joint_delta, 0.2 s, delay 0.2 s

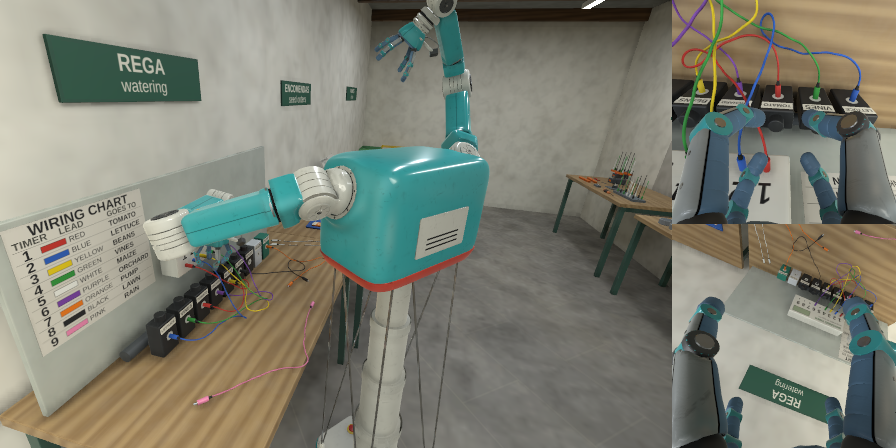R joints 132 64 -41 91 114 -116 -26, 287 -182 876, 57 28 -77, -26 95 15, 126, tips 0 -73 123, 72 0 123, 0 72 123, -72 0 123. L joints 35 67 -43 109 60 -86 41, 438 395 248, 16 13 -98, -99 6 -16, 50, tips 0 31 123, 32 0 123, 0 -32 123, -32 0 123. Torso joints 666. Base. Camera -561 677 777, 73 -58 -36, -60 -80 5

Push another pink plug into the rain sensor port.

L320572512625426561688499t500500500i501500501m500501500r500500500 B500500500
